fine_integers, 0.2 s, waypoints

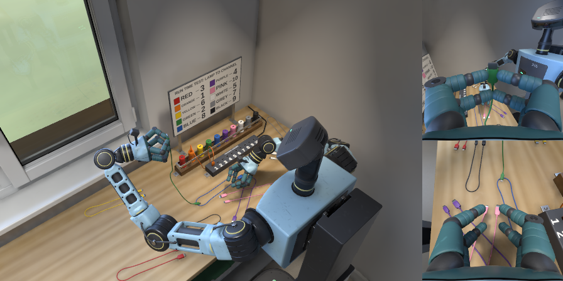R 404 -50 88, 12 70 -71, 98 -18 -1, 21, tips 18 -19 131, 19 18 131, -19 19 131, -19 -19 131. L 447 206 471, -35 -94 0, -94 35 0, 10, tips 19 13 108, 19 -13 108, -19 -6 109, -19 6 109. Base. Camera -286 624 1294, 56 -44 -70, -64 -77 -2
40411,-4960,8781,-19352,-16102,-7957,2097,1845,-1876,13106,1857,1841,13114,-1857,1874,13115,-1857,-1874,13120,44692,20639,47074,9468,-13538,9437,999,1857,1297,10829,1857,-1322,10800,-1857,-572,10890,-1857,641,10890,0,0,0

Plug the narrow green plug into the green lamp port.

40735,-2639,7634,-19359,-16101,-8007,2105,1845,-1888,13110,1857,1847,13138,-1857,1829,13148,-1857,-1832,13153,44752,20780,46698,9482,-13564,9412,0,1857,1175,10776,1857,-1021,10615,-1857,-165,10599,-1857,184,10602,5,14,3
